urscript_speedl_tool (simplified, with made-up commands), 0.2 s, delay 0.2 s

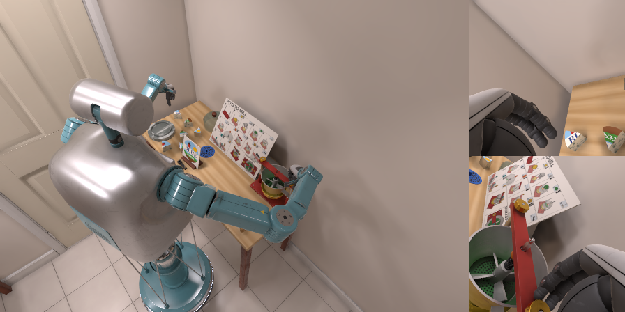R 276 1000 715, -1 100 2, -4 -2 100, 31, tips 15 18 124, 24 65 126, 6 64 126. L -364 940 1248, -2 100 2, -9 1 -100, 41, tips 15 -19 125, 24 -75 125, 7 -75 126. Base. Camera 1211, 0 75 66, 100 0 0

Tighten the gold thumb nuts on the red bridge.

right: speedl(in_tool([0.000, 0.000, 0.000, 0.00, 0.00, 0.00]), a=5)
right: rq_move(242)
right: set_thumb([0.017, 0.121, -0.067])
right: set_index([-0.005, -0.067, -0.028])
right: set_middle([-0.005, -0.064, -0.033])
left: speedl(in_tool([0.000, 0.000, 0.000, 0.00, 0.00, 0.00]), a=5)
left: rq_move(146)
left: set_thumb([0.000, 0.000, 0.000])
left: set_index([0.000, 0.000, 0.000])
left: set_middle([0.000, 0.000, 0.000])
set_base([0.000, 0.000, 0.00])
